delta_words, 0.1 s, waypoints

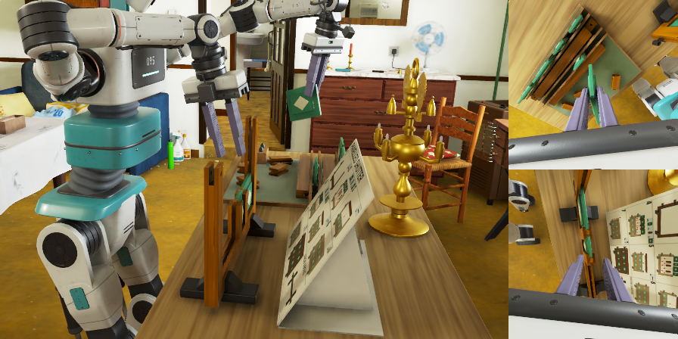R -44 296 1122, 24 97 8, 90 -19 -40, 38. L 173 229 1556, -16 98 13, -72 -3 -70, 17. Base. Camera 546, 1 29 96, 100 -3 0

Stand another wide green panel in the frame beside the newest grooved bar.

R left 8 up 35 away 6 tipaway 2 cw 6 tipright 6 L left 6 up 18 near 41 tipnear 3 ccw 9 close 17 B500500500
